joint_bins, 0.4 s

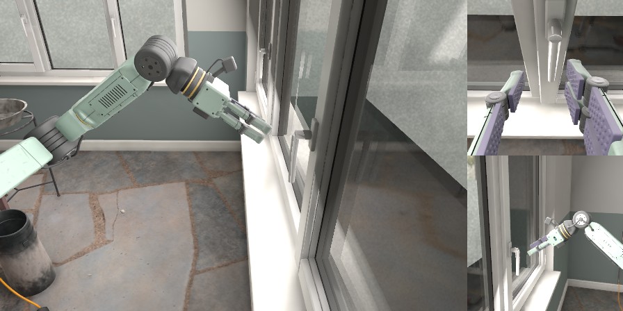R joints -82 88 54 101 102 73 -17, 790 288 1083, 82 0 -57, 0 -100 0, 45. Torso joints 587. Camera 727 -340 1366, 1 87 -49, 100 -1 1

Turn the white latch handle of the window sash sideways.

140 115 150 122 149 113 124 96 128
